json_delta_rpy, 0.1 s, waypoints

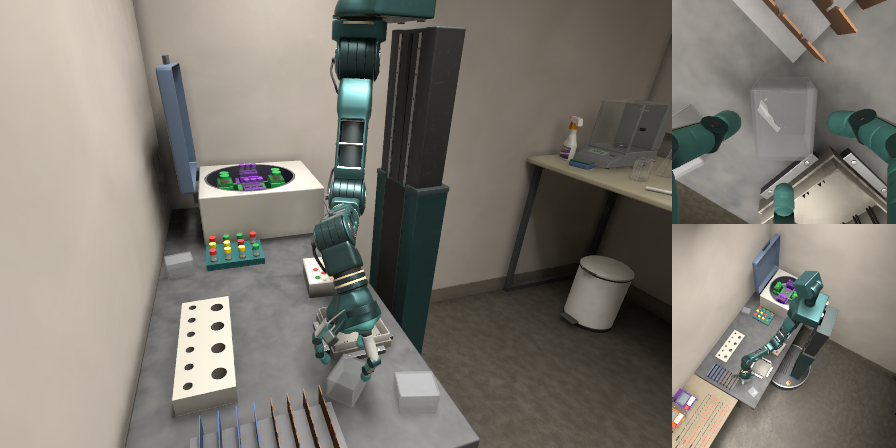R 276 421 78, 0 -1 -100, 16 -99 1, 77, tips 0 -47 152, 41 23 152, -40 23 152. Base. Camera 526 893 610, -37 -83 -42, -92 40 3

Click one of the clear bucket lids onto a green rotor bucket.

{"arm": {"position": {"x": 0.1, "y": 0.7, "z": -4.3}, "rotation": {"roll": 0.4, "pitch": -0.1, "yaw": -0.1}, "index": {"index_x": 0.1, "index_y": 0.4, "index_z": 0.0}, "middle": {"middle_x": -0.1, "middle_y": 0.4, "middle_z": 0.0}}}
